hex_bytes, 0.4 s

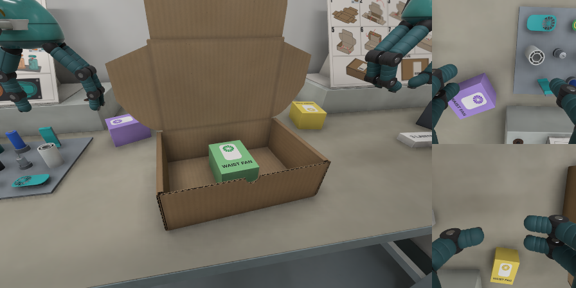R 300 90 304, 0 100 0, -98 0 -21, 40, tips 0 -29 130, 12 28 131, -12 28 131. L -279 118 319, 0 100 0, -99 0 -14, 103, tips 0 61 145, 12 -59 147, -12 -60 147. Base. Head 0 33. Camera 252, 0 55 84, 100 0 0

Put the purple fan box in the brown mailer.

800800800800800800AE28008008008008008008008008004234DE8F88017FF2C12CB800800800800800800800800800800800800800800
